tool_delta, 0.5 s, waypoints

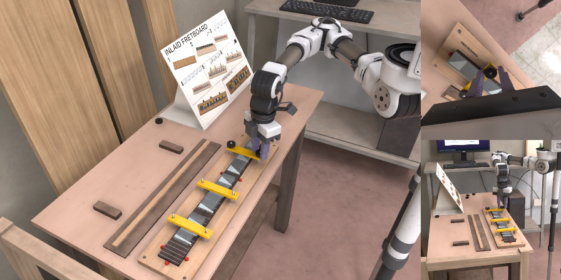R 130 691 819, 0 100 0, 48 0 -88, 32. Base. Camera 753, -1 62 79, 100 2 0

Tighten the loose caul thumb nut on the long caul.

R500500500500500606482 B500500500
